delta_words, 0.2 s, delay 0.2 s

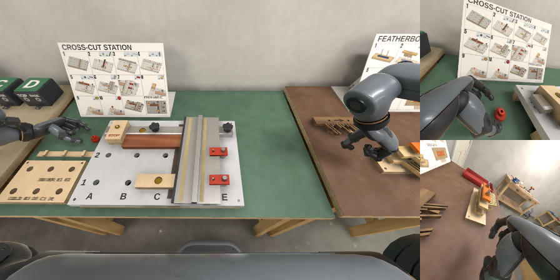R 467 430 277, 1 100 -1, 92 -1 -40, 22, tips 17 20 108, 26 73 109, 6 44 75, -13 40 67. L -513 507 410, 74 68 -1, 10 -13 -99, 28, tips 17 -15 124, 26 -75 125, 6 -44 75, -13 -40 66. Base. Head 0 53. Camera 548, 0 80 60, 100 0 0

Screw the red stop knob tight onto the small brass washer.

R down 1t500499500i501500499m500500500r500500499 L down 11 away 1 ccw 1 tipright 1 close 2t499498500i500499500m500500501r500500501 B500500500 E501500
